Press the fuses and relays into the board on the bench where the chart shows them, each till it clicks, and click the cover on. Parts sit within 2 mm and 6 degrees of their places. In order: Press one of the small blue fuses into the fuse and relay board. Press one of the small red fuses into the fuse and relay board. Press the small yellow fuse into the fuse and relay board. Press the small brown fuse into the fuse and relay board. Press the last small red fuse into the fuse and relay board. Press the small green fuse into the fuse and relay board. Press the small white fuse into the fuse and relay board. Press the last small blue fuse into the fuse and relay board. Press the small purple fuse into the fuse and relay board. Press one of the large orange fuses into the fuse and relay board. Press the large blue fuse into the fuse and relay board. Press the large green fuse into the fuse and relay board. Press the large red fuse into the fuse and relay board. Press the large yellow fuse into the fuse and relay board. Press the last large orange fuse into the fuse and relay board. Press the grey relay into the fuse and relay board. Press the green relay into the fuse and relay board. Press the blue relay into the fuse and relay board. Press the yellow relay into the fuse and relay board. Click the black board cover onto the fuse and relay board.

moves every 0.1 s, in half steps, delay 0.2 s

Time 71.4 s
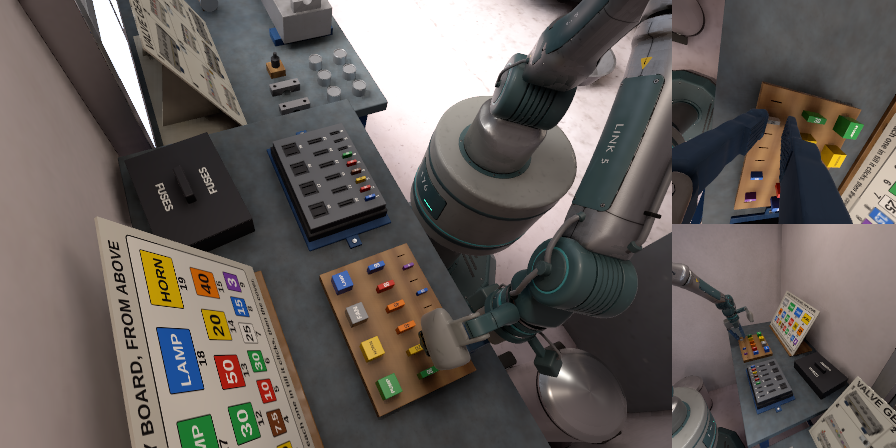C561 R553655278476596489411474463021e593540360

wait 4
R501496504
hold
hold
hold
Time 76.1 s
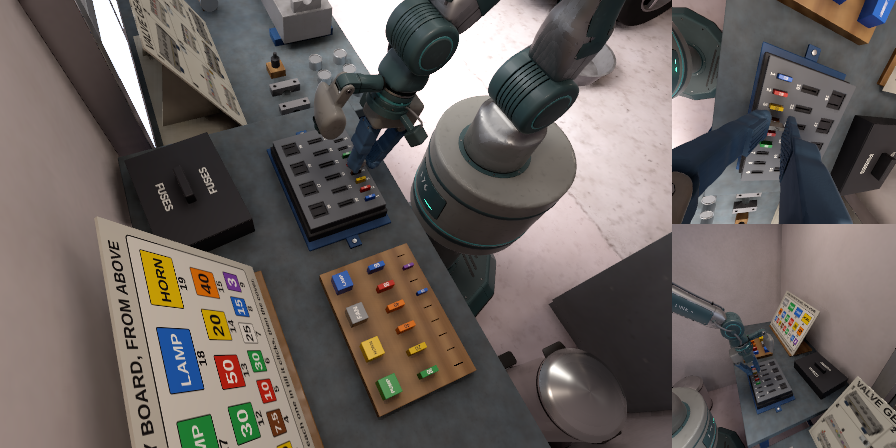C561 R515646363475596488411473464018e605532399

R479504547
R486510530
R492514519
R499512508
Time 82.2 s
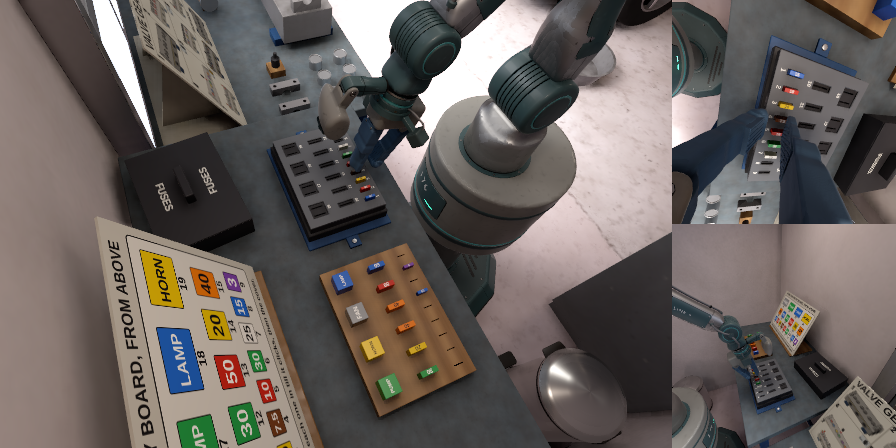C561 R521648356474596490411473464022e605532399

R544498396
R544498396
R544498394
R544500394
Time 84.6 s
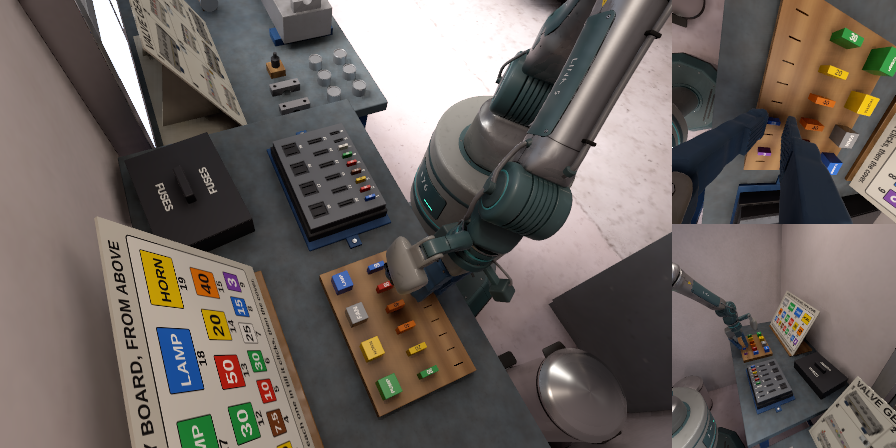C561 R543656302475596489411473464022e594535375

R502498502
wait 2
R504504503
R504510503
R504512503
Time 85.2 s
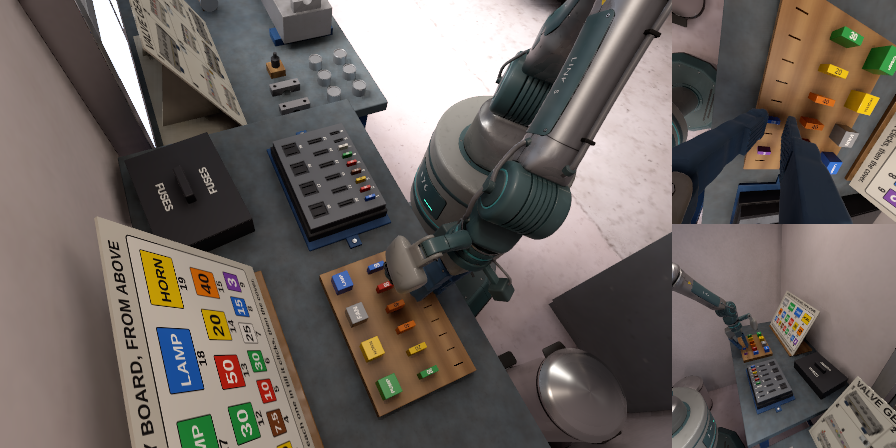C561 R543656302475596489411473464022e594535375

R502512502
R502508502
R502504502
hold
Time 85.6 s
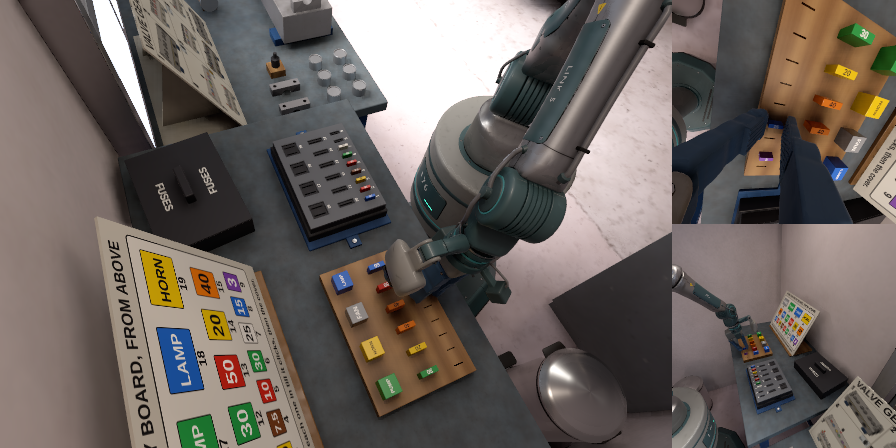C561 R544659302475596489411473464022e593536373

R502500502
R502498502498500500492
hold
R502498502500500500500
hold
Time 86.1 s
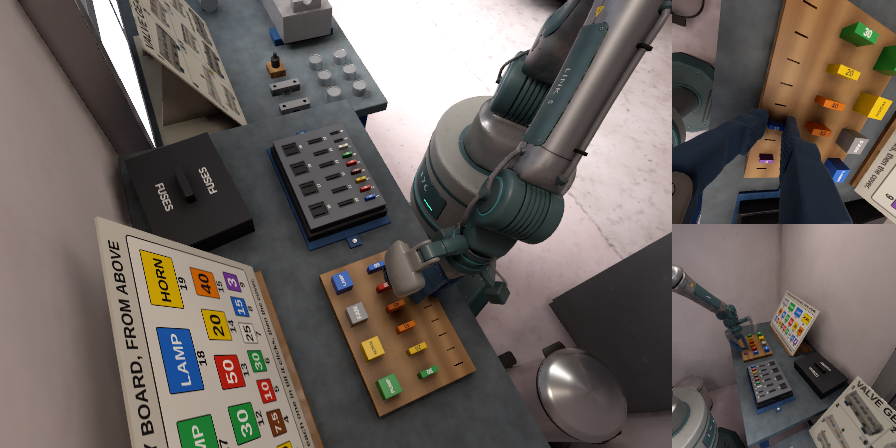C561 R544659302475596488411473464022e593536374

hold
hold
R502486502500500500495
R502470502
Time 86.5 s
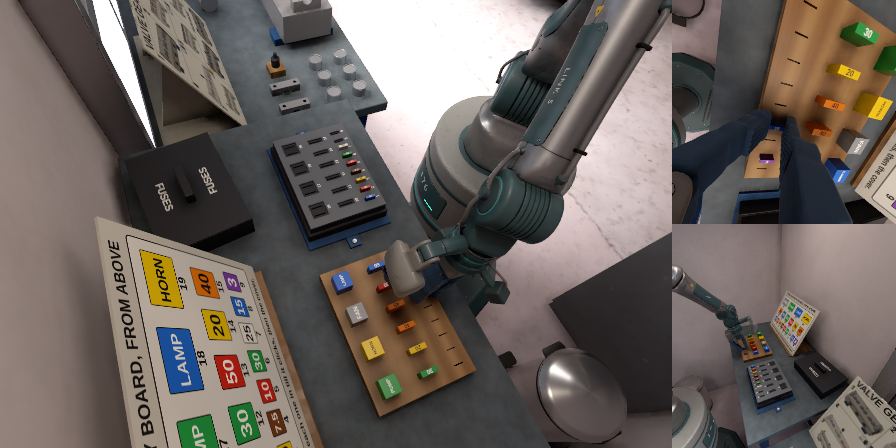C561 R544660302475596489411473464018e593536373

R501454504
R498446512
R485448536
R472456562
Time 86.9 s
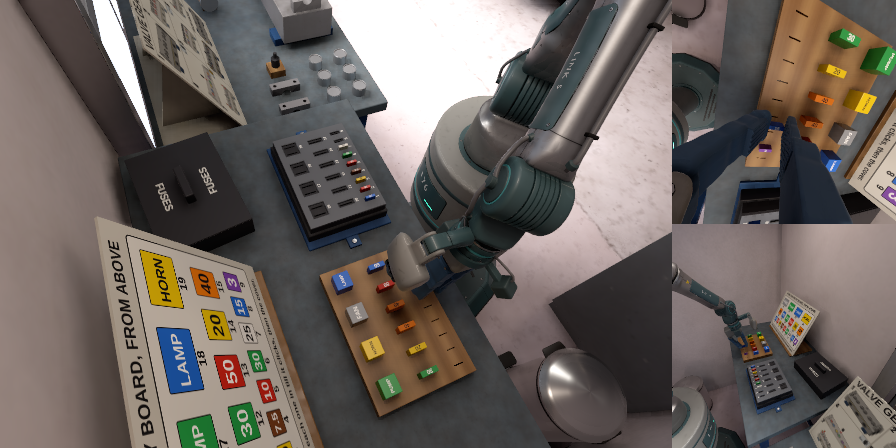C561 R543651303475596489411473464018e595534379

R463472587
R459488600
R456498604
R454498603
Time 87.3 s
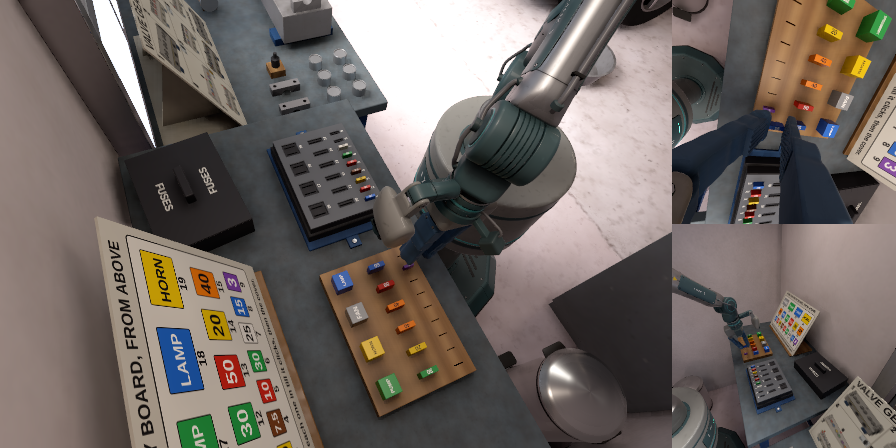C561 R534645322476596488411473464018e599532391

R454498605
R456498606
R456500606
R454498603
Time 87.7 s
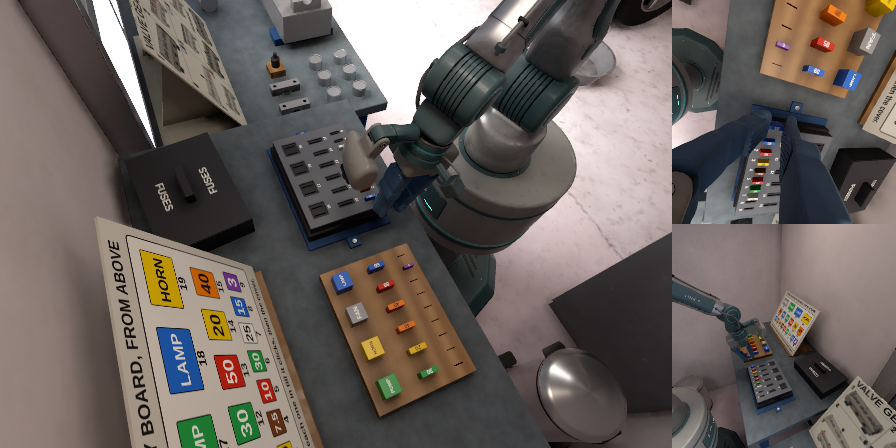C561 R526645341476596488411473464018e604532398

R454498603
R456498604
R460500594
R467500579
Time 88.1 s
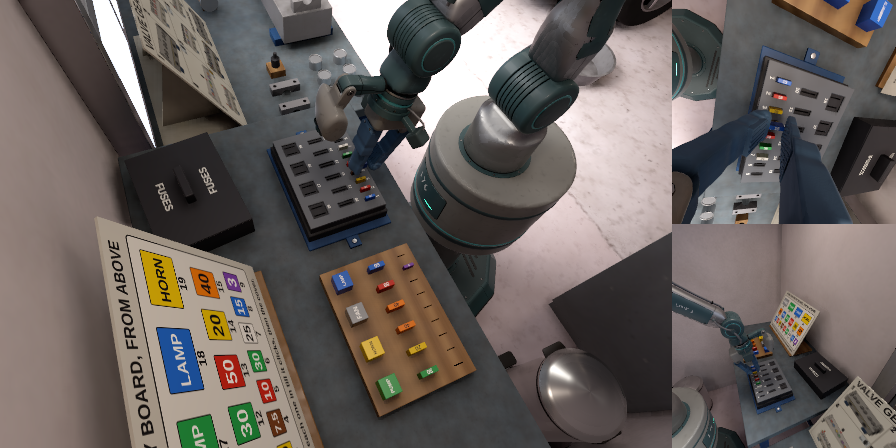C561 R515645363476596488411473464018e605532399

R474502562502502500500
R480506549
R486512532
R492514519
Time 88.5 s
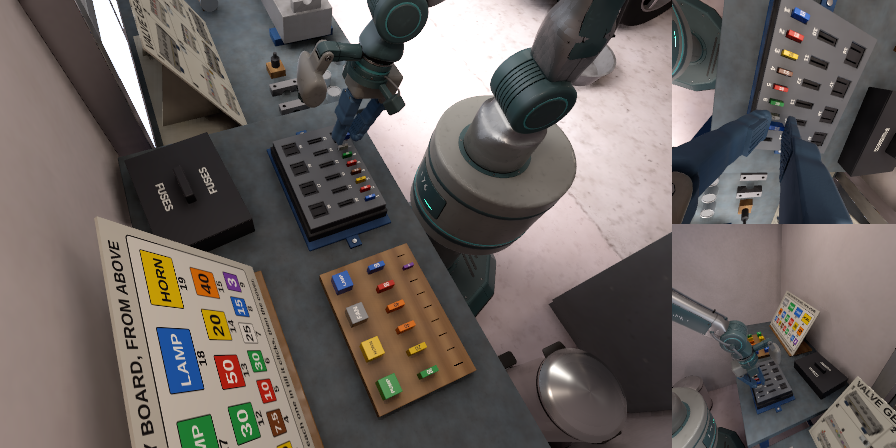C561 R509646377475596488411473464018e603532399

R499512508
R502510502
R502506500
hold
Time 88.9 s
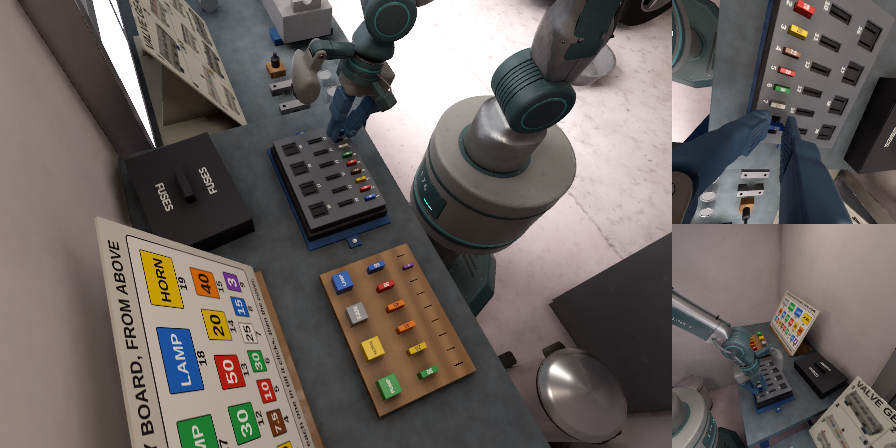C561 R508650380475596489411473464018e600532398

R500500500
hold
hold
hold
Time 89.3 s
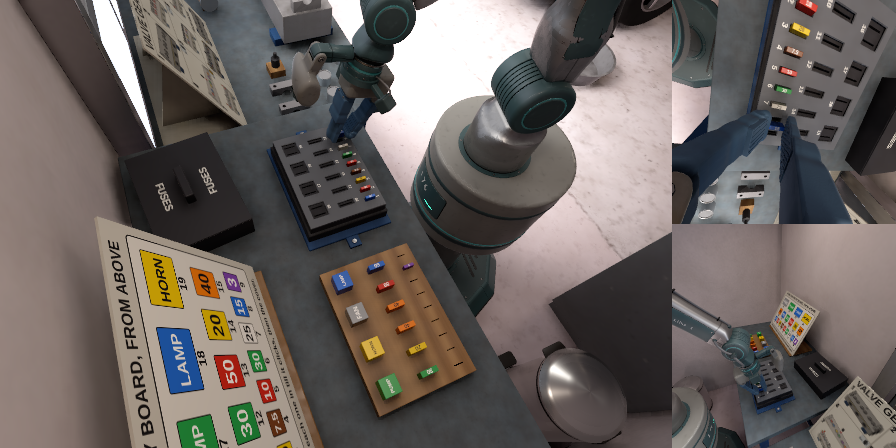C561 R508650380475596489411473464018e599532398

hold
hold
R502498498
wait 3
R504500499500498500490
R504504499
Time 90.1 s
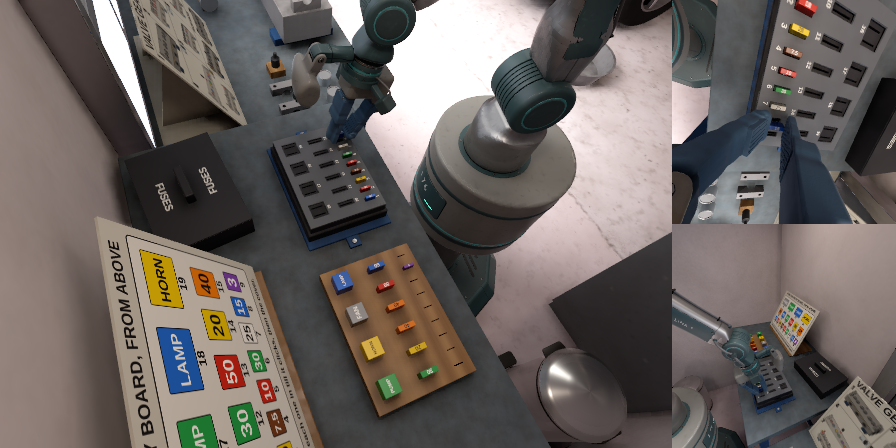C561 R508650379475596489411473464018e599532398

R502508500
R502510500
R502510500
R502510500
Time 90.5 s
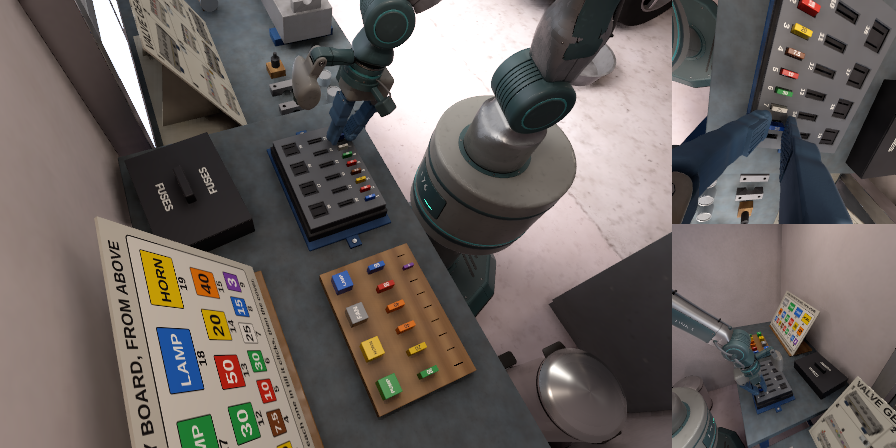C561 R508652379475596489411473463017e598532398

R502514500
R502516500
R504514501
hold
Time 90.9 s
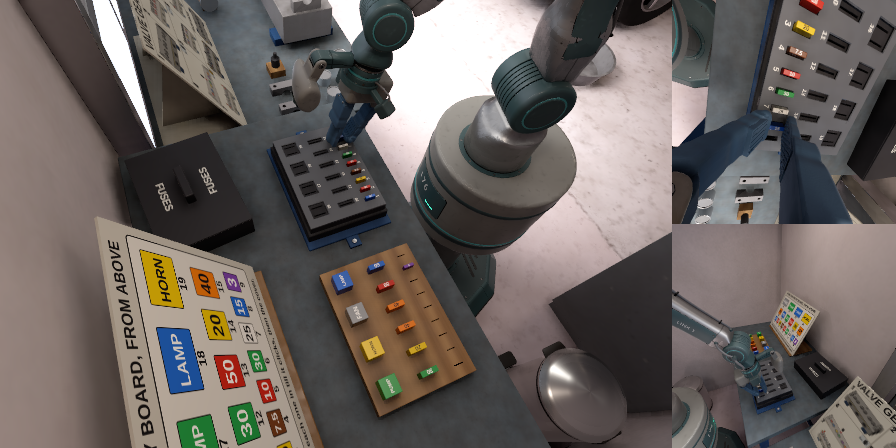C561 R508653379475596489411473463017e597532398

hold
R504510501
R504506503
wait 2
R506512503502502500500
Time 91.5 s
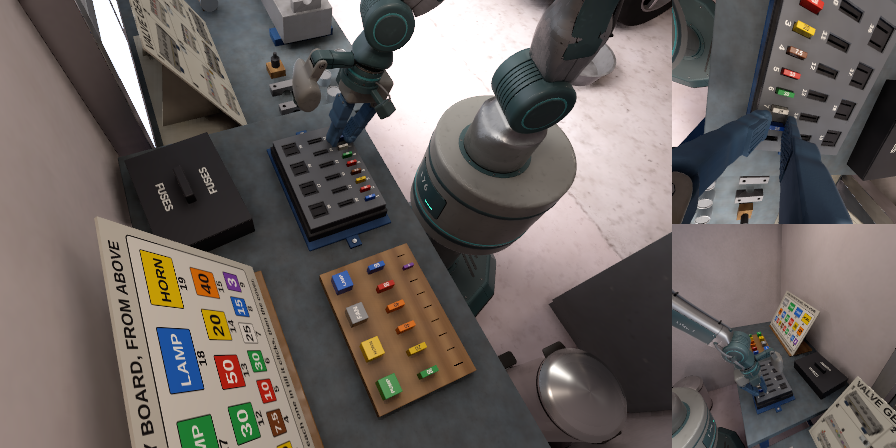C561 R508653379475596489411473463017e597532398

R506516503
hold
hold
R504504501500500498510
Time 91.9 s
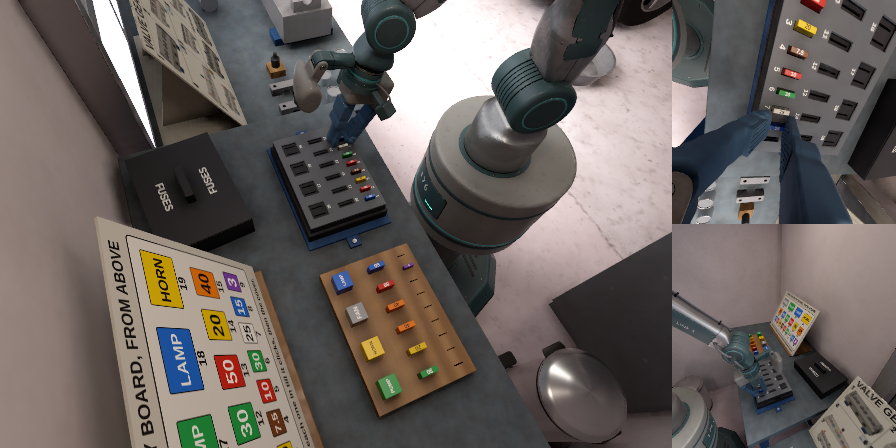C561 R508653379474596490411472464017e597532398

R504498501500500498504
R504496501
R506496501
R506490503
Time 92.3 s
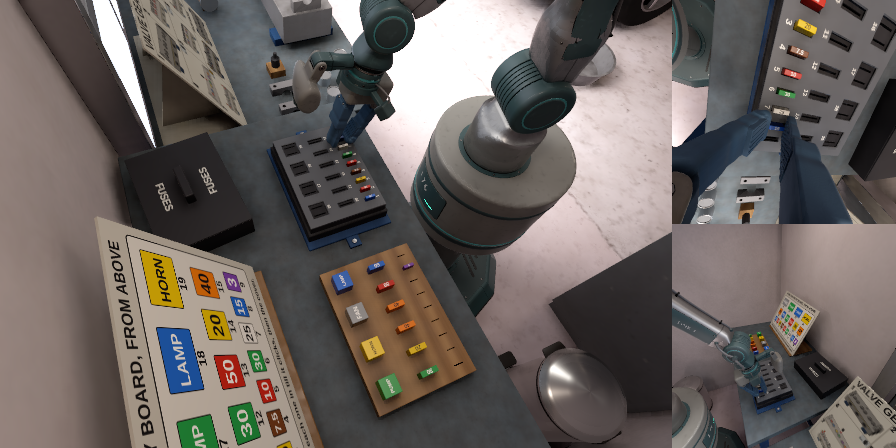C561 R508652379475596490411473464024e598532398

R504480503
R509480504500498502500
R514486503
R514496503500500500500
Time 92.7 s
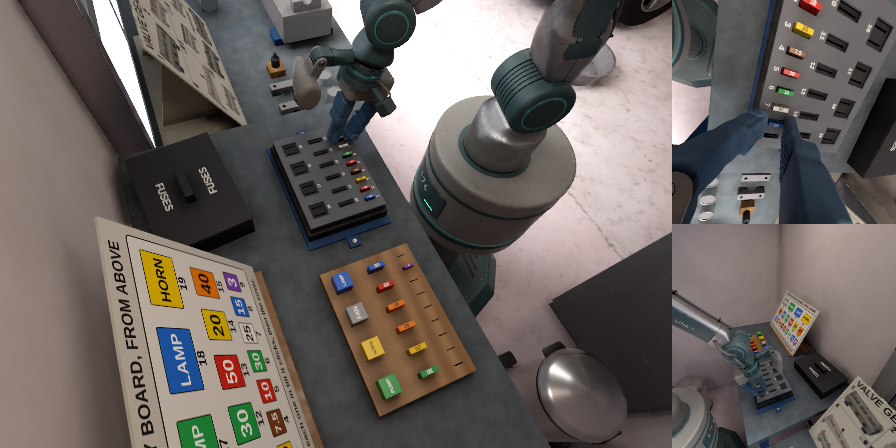C561 R508650380475596490411473464021e600532399

R509504504
R506510503
R504512501
R502512500
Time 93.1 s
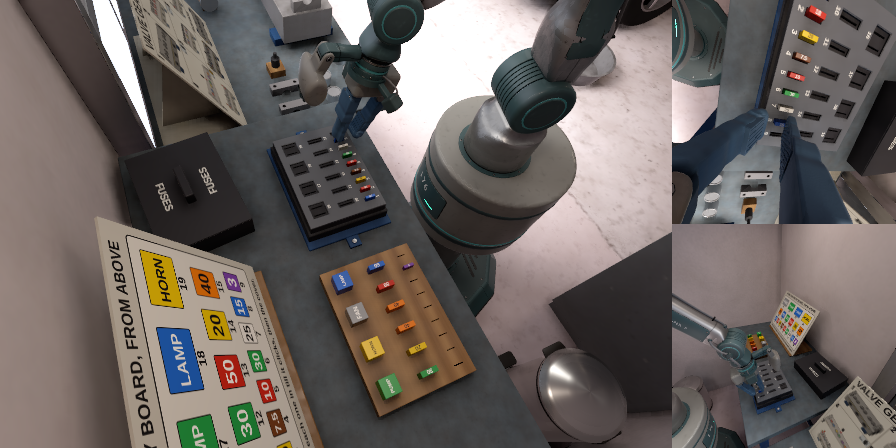C561 R511650380475596490411473463021e602532399

R502514500
R502516500
hold
hold
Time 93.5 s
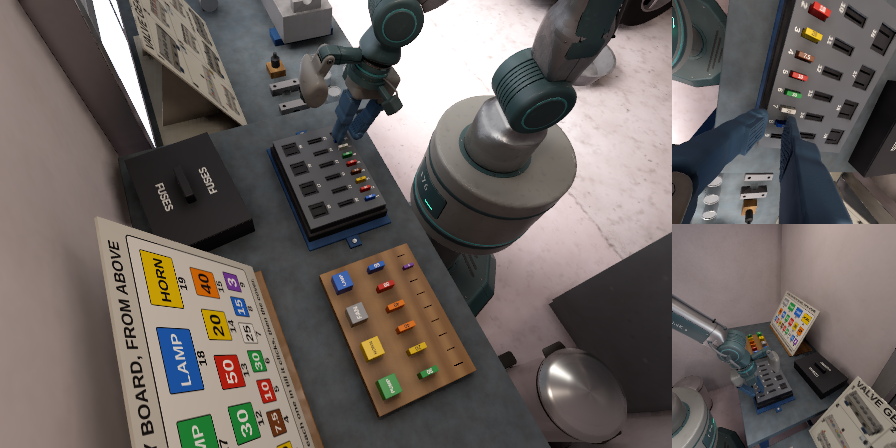C561 R511651380474596489411472463021e601532399

R504502499
R505490495
R513482476
R520480457
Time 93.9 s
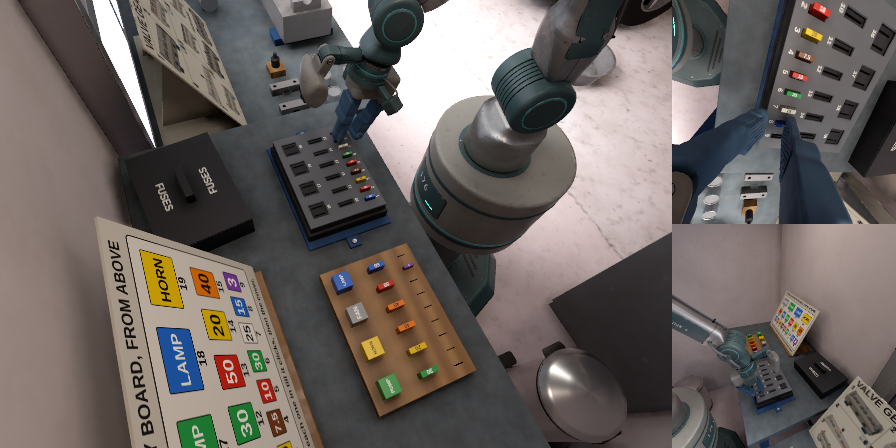C561 R511651380475596490411473463021e602532399

R528486438
R533494425
R537498413
R538498407
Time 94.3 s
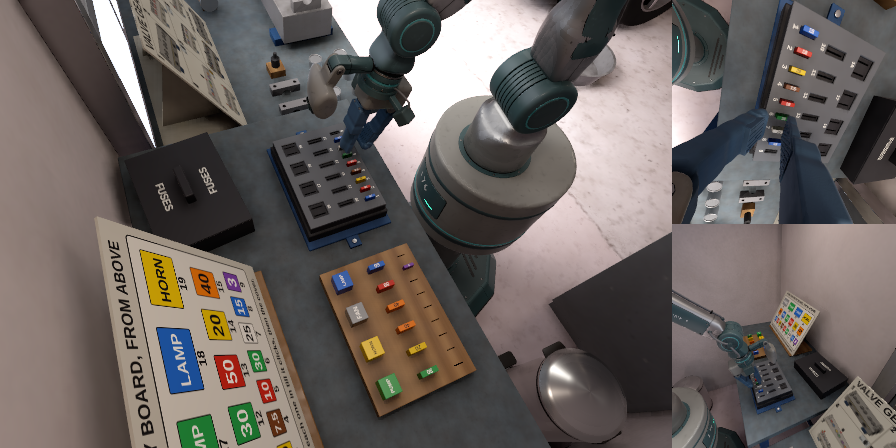C561 R516648368475596490411473463021e605532399

R541498404
R541498404
R541498404
R540498406
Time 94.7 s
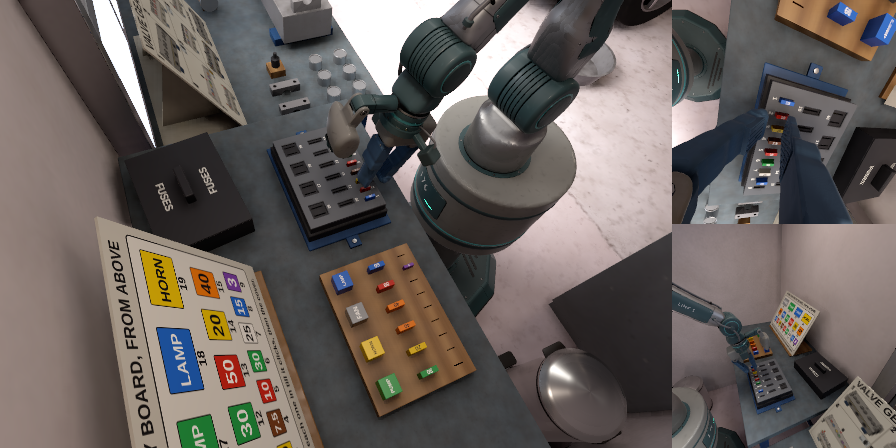C561 R525648345475596490411473463021e604532398

R541498404
R540500406
R536502415
R529506430
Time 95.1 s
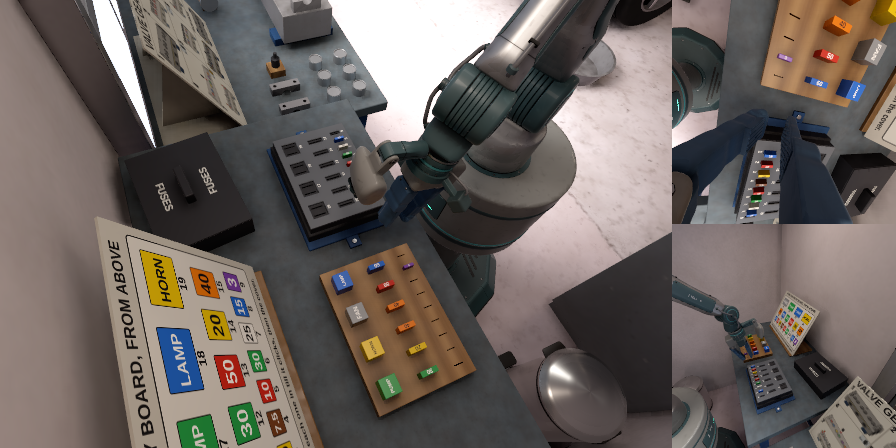C561 R534648325475596490411473463021e600532392

R522514447
R517520463
R510520480
R505518493
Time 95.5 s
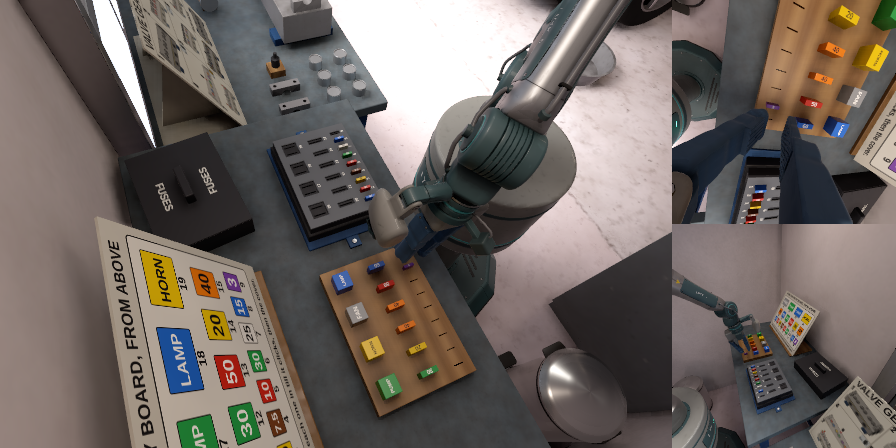C561 R538651315475596490411473463021e596533385

R502514500
R502510500
R502506502
R502502502
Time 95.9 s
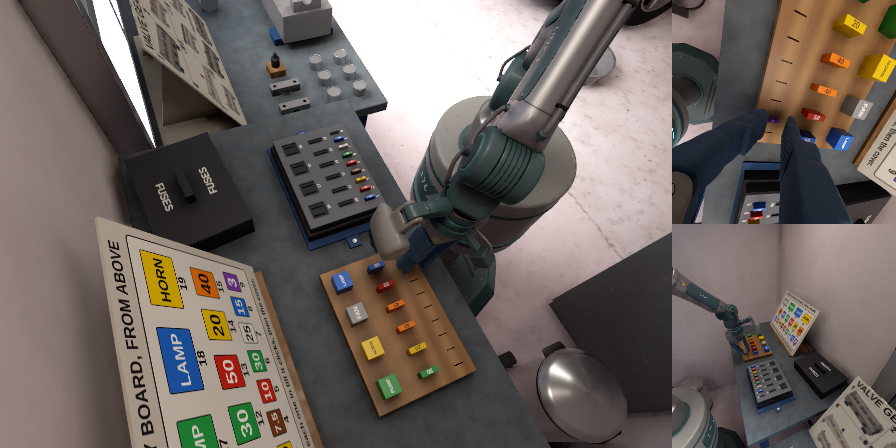C561 R538655313476596489411473463021e595534382

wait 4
R501498504
hold
hold
hold
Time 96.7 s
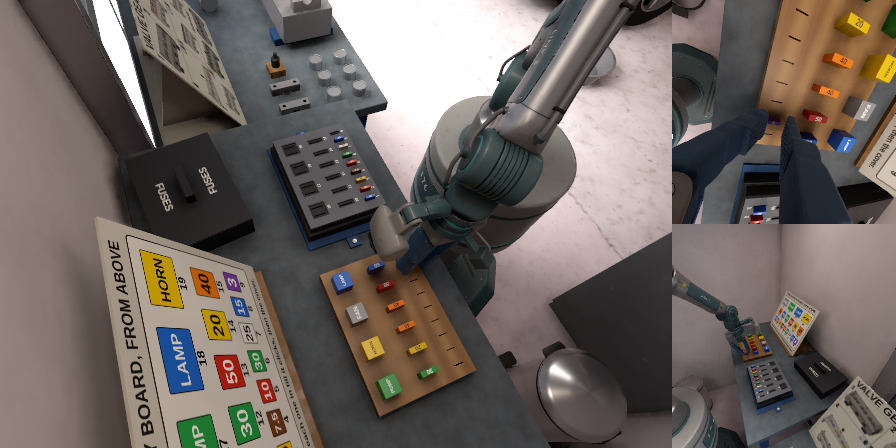C561 R538656314476596489411473463021e595534382

R502502502
R502508502
R502512502
R502512502
R504510503
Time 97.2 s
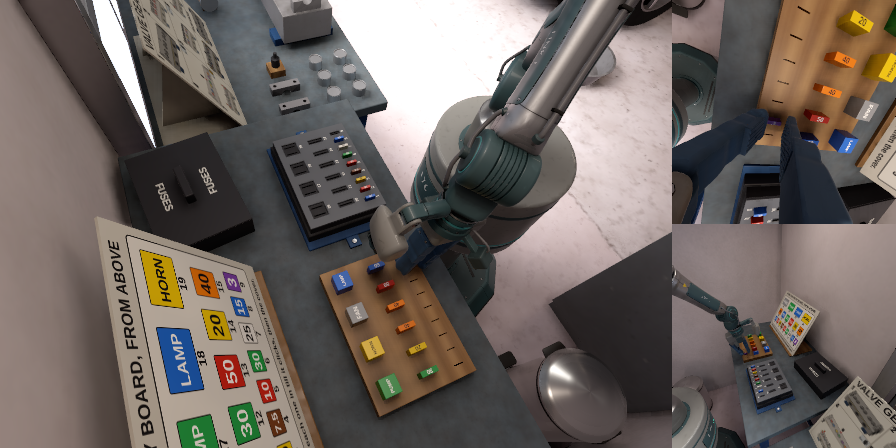C561 R538658314476596489411473463021e594534381

R504506503
hold
hold
R502498502500500500492
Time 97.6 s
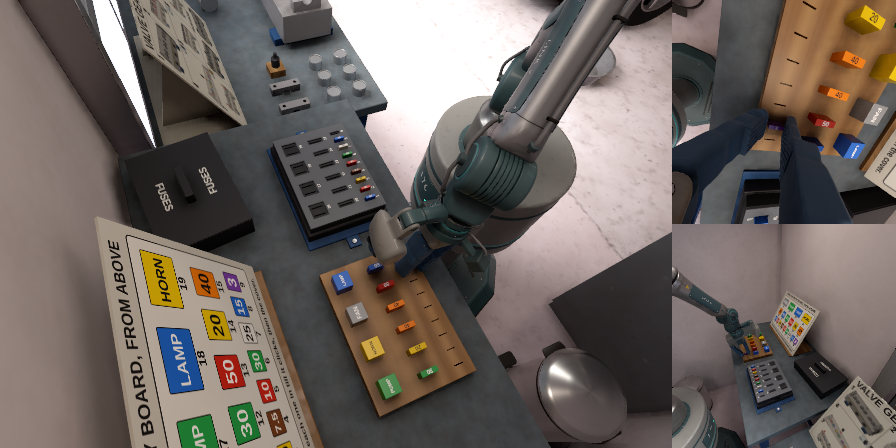C561 R539659314476596489411473463021e593534380

hold
hold
hold
hold
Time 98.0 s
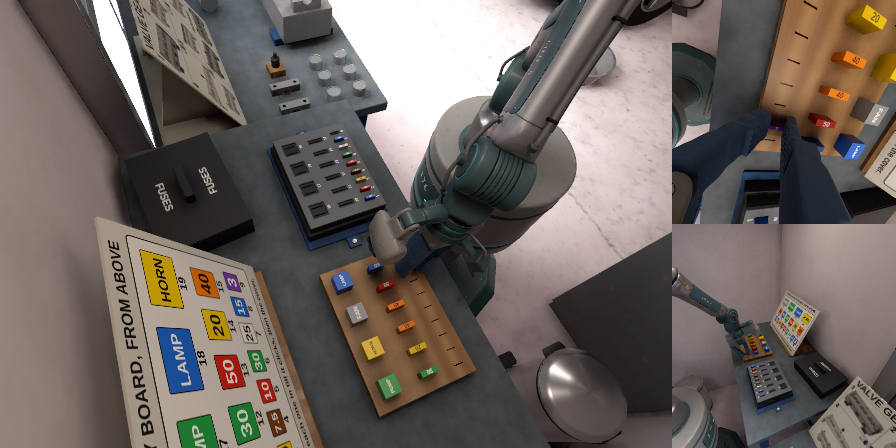C561 R539659314476596489411473463018e593534380

R502498502498500500495
hold
hold
hold
R502486502
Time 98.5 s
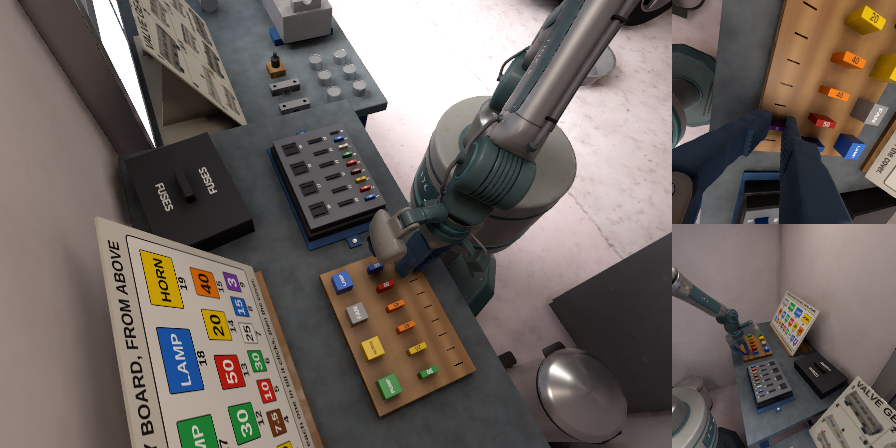C561 R539659314476596488411473464018e593534380

R502474502
R499458504
R496448509
R488446530
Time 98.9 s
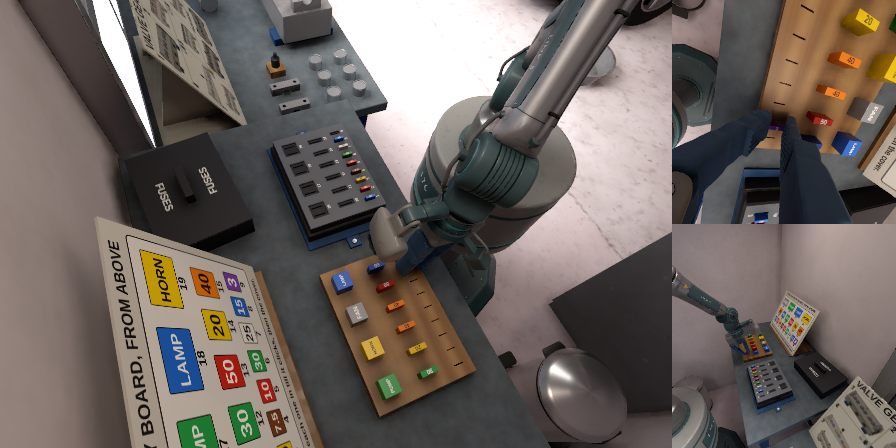C561 R539655314476596488411473463018e595534383

R478454553
R467472575
R461486588
R459496596
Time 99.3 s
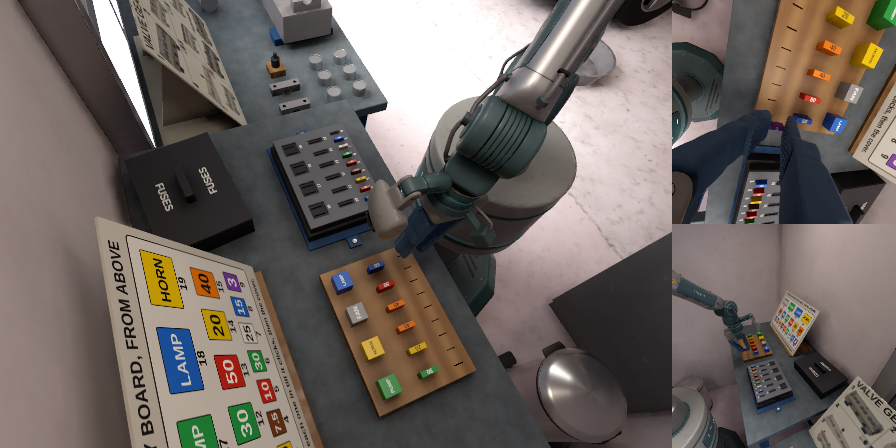C561 R534646324476596488411473463018e600532392

R459498598
R457498598
R457498596
R459500596
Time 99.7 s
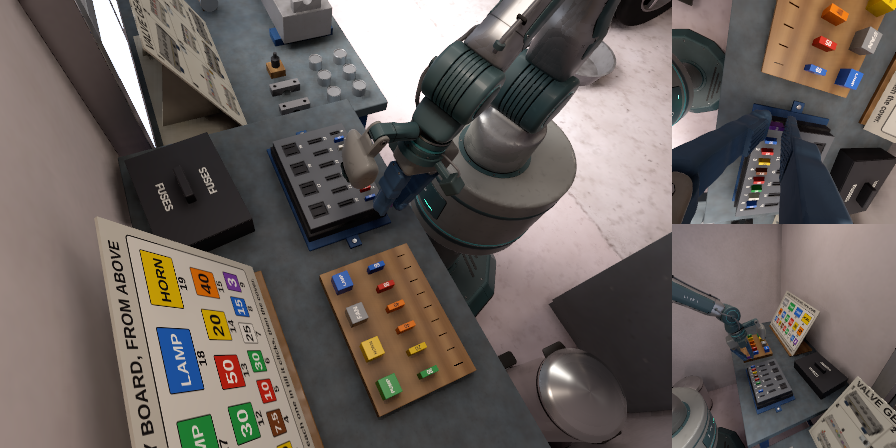C561 R526645341476596487411473463018e604532398

R459500596
R457498598
R457498596
R464498585
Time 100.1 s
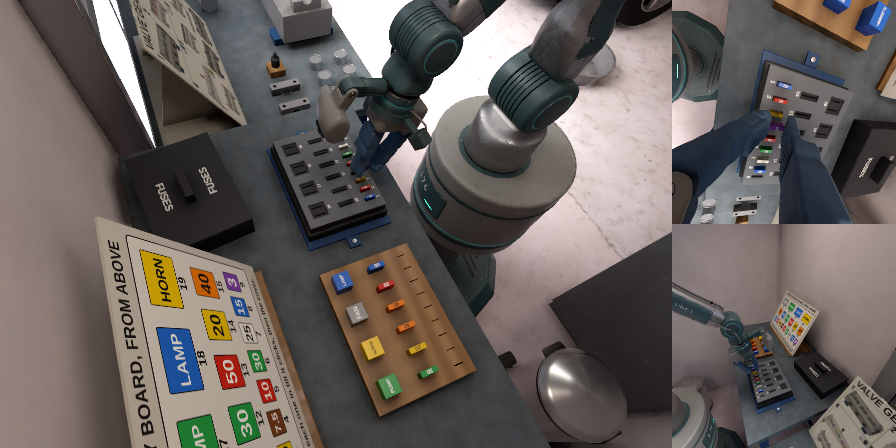C561 R515645364476596488411473463018e605532399

R470500572
R475504558504500501500
R481508545
R489510528
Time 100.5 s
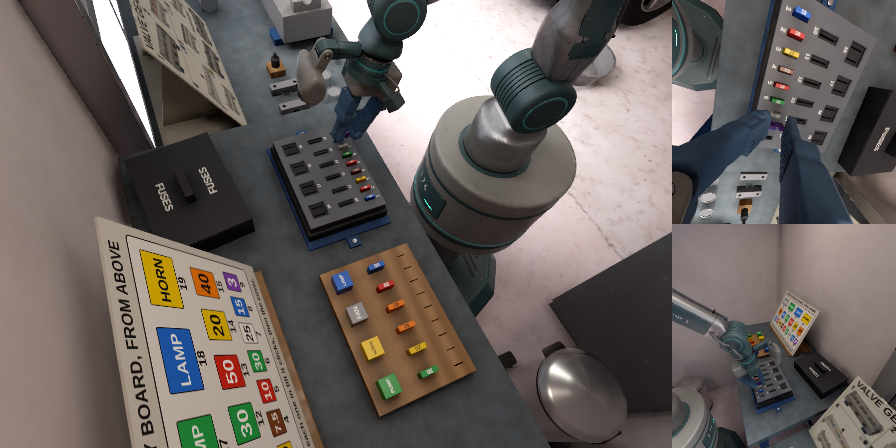C561 R509646379476596488411473463018e602532399

R495514517
R499514508
R500510502
hold
